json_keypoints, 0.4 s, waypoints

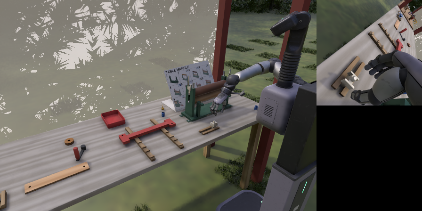R 346 75 113, 0 0 -100, 0 100 0, 45, tips 13 11 105, 18 68 106, 3 68 105, -11 68 102. Base. Camera -450 947 771, 77 -44 -47, -51 -86 -3
{"arm": {"points": [345.7, 74.7, 233.0, 345.8, 42.4, 113.1, 345.8, 106.9, 113.0], "thumb": [12.6, 10.7, 104.7], "index": [17.9, 67.9, 106.0], "middle": [3.0, 67.7, 105.5], "ring": [-10.7, 68.1, 101.8]}, "base": [0.0, 0.0, 0.000]}

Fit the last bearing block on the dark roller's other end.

{"arm": {"points": [345.5, 96.1, 189.8, 345.5, 63.8, 69.8, 345.5, 128.4, 69.8], "thumb": [12.6, 10.3, 104.7], "middle": [3.0, 67.6, 105.5], "ring": [-10.6, 67.8, 101.8]}, "base": [-0.1, 0.2, 0.000]}
